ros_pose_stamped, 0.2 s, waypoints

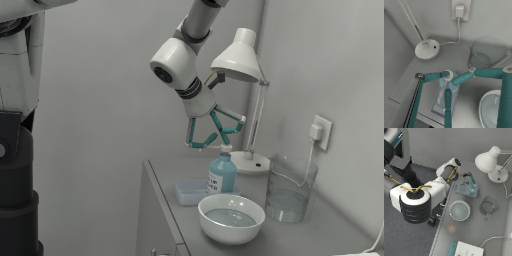R 510 104 164, 58 39 -72, 8 -90 -42, 9, tips 0 -1 200, 13 8 146, -14 8 146. Camera 279 -866 498, 13 95 -30, 99 -11 11
pose: {position: {x: 0.5103, y: 0.1036, z: 0.1642}, orientation: {x: -0.926, y: 0.030, z: -0.307, w: 0.219}}
gripper: {position: 0.0090}
thumb: {thumb_x: 0.0000, thumb_y: -0.0012, thumb_z: 0.1999}
index: {index_x: 0.0134, index_y: 0.0077, index_z: 0.1461}
middle: {middle_x: -0.0139, middle_y: 0.0081, middle_z: 0.1461}

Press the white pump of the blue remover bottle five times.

pose: {position: {x: 0.5099, y: 0.1041, z: 0.1644}, orientation: {x: -0.930, y: 0.030, z: -0.299, w: 0.213}}
gripper: {position: 0.0088}
thumb: {thumb_x: 0.0000, thumb_y: 0.0010, thumb_z: 0.2003}
index: {index_x: 0.0134, index_y: 0.0078, index_z: 0.1460}
middle: {middle_x: -0.0139, middle_y: 0.0081, middle_z: 0.1460}
